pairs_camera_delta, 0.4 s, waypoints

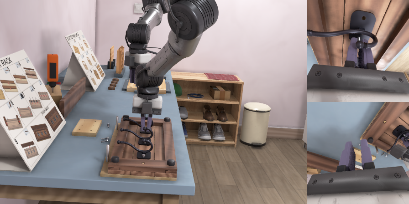R -62 -82 1468, -6 97 25, 64 23 -73, 15. L -25 81 1317, -7 96 26, 100 7 1, 8. Base. Camera 462, 6 -97 -25

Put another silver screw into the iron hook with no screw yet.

L: position x=+0 y=+9 z=+2 grip=-8 | base forward=+0 left=+0 turn_left=+0.0
